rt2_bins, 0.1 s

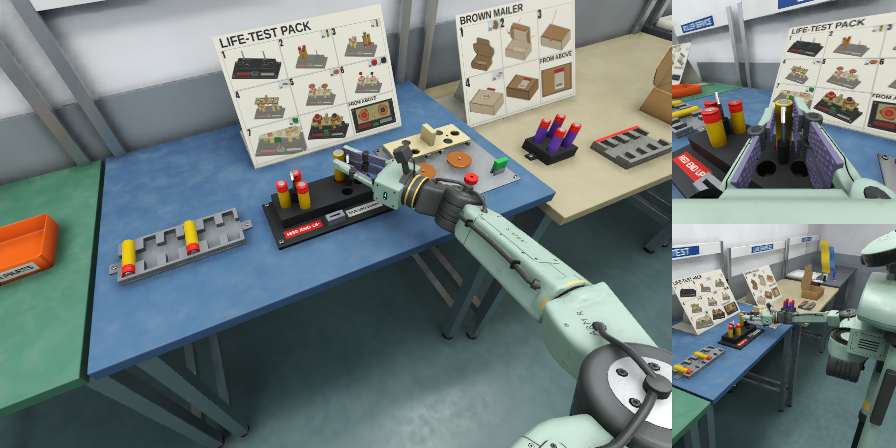R 816 -334 89, 87 49 1, 49 -87 0, 21. Base. Camera 302 -112 517, 63 -23 -74, -40 -92 -5

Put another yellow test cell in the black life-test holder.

0 128 128 125 128 128 128 218 128 128 128
